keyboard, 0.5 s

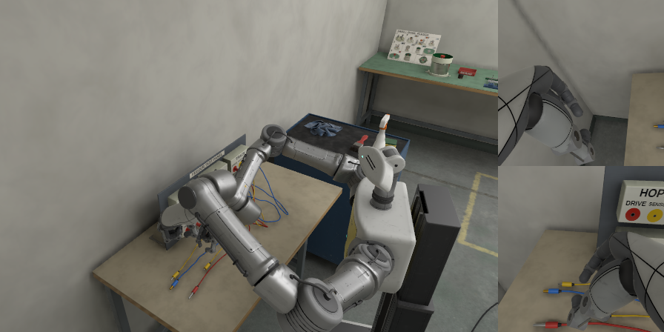R -163 1002 985, -37 83 -41, -73 1 68, 10, tips 17 32 122, 18 69 124, 6 47 81, -10 43 71. L -183 709 743, -1 98 18, 100 0 5, 10, tips 17 -32 122, 18 -70 124, 7 -47 80, -11 -43 71. Base. Camera 1171, 0 54 84, 100 -1 0

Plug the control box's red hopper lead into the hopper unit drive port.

R> a8 f91 s22 k1 q13 j1 x1 L> x1
